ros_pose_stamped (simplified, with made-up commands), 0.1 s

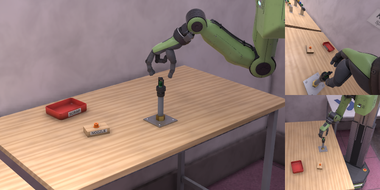R 411 -231 985, 5 -1 -100, 95 -30 5, 50, tips 15 14 125, 24 79 125, 6 79 125, -10 40 66. Base. Camera 402 1351 1528, 4 -93 -37, -100 -5 0
pose: {position: {x: 0.4112, y: -0.2307, z: 0.9847}, orientation: {x: 0.806, y: 0.591, z: 0.016, w: 0.021}}
gripper: {position: 0.0501}
thumb: {thumb_x: 0.0149, thumb_y: 0.0141, thumb_z: 0.1246}
index: {index_x: 0.0237, index_y: 0.0794, index_z: 0.1254}
middle: {middle_x: 0.0060, middle_y: 0.0789, middle_z: 0.1252}
ring: {ring_x: -0.0102, ring_y: 0.0402, ring_z: 0.0660}
base: {forward: 0.0000, left: 0.0000, turn_left: 0.000}

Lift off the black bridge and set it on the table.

pose: {position: {x: 0.4112, y: -0.2308, z: 0.9806}, orientation: {x: 0.805, y: 0.593, z: 0.016, w: 0.021}}
gripper: {position: 0.0485}
thumb: {thumb_x: 0.0149, thumb_y: 0.0162, thumb_z: 0.1246}
index: {index_x: 0.0237, index_y: 0.0775, index_z: 0.1254}
middle: {middle_x: 0.0060, middle_y: 0.0783, middle_z: 0.1253}
ring: {ring_x: -0.0102, ring_y: 0.0402, ring_z: 0.0663}
base: {forward: 0.0001, left: 0.0000, turn_left: 0.000}
